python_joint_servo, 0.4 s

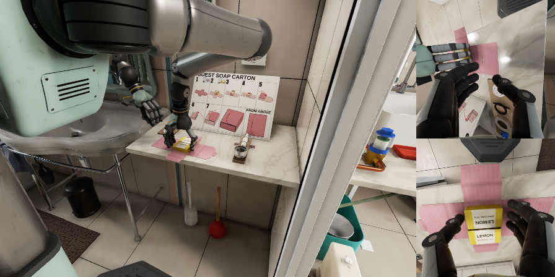R joints 83 25 -109 105 -68 -11 74, 448 -82 888, 0 4 -100, -7 100 4, 80, tips 0 -50 145, 23 47 147, 0 48 147, -23 47 147. L joints 75 45 -94 101 -54 14 43, 484 81 951, -12 -57 -81, 16 80 -58, 24, tips 0 22 145, 23 -21 147, 0 -20 147, -23 -20 147. Torso joints 830. Base. Camera -168 -498 1326, 79 37 -49, 43 -90 0
right.servo_j([1.452, 0.437, -1.897, 1.825, -1.186, -0.191, 1.293])
right.gripper.move(0.080)
right.move_thumb(0.000, -0.050, 0.145)
right.move_index(0.023, 0.047, 0.147)
right.move_middle(0.000, 0.048, 0.147)
right.move_ring(-0.023, 0.047, 0.147)
left.servo_j([1.314, 0.793, -1.634, 1.760, -0.941, 0.237, 0.755])
left.gripper.move(0.024)
left.move_thumb(0.000, 0.022, 0.145)
left.move_index(0.023, -0.021, 0.147)
left.move_middle(0.000, -0.020, 0.147)
left.move_ring(-0.023, -0.020, 0.147)
torso.move(0.830)
base.move(0.000, 0.000, 0.000)

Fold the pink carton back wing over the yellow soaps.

right.servo_j([1.487, 0.469, -1.883, 1.874, -1.203, -0.155, 1.213])
right.gripper.move(0.074)
right.move_thumb(0.000, -0.044, 0.145)
right.move_index(0.023, 0.044, 0.147)
right.move_middle(0.000, 0.045, 0.147)
right.move_ring(-0.023, 0.045, 0.147)
left.servo_j([1.309, 0.691, -1.623, 1.696, -0.939, 0.218, 0.777])
left.gripper.move(0.025)
left.move_ring(-0.023, -0.020, 0.146)
